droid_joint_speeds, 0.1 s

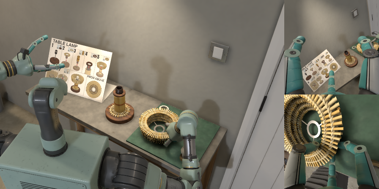R joints 24 34 2 114 108 -140 -143, 491 -310 46, 36 29 -89, -69 -56 -46, 40, tips 0 -34 147, 21 15 145, -20 14 145. L joints 65 69 -17 142 -124 65 -66, 430 202 463, 79 -61 -7, -61 -79 0, 142, tips 0 82 147, 71 -41 147, -71 -41 147. Torso joints 336. Base. Camera -455 -330 1034, 78 13 -61, 19 -98 3

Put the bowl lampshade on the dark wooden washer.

[0.76, 0.39, -0.70, 0.19, 0.53, -0.02, 0.90, 0.82, 0.000, 0.000, 0.000, 0.000, 0.000, 0.000, 0.000, 0.000, 0.000, 0.03, -0.01, -0.01, -0.01, 0.01, 0.02, -0.01, 0.00, 0.000, 0.000, 0.000, 0.000, 0.000, 0.000, 0.000, 0.000, 0.000, -0.007, 0.000, 0.000, 0.00]
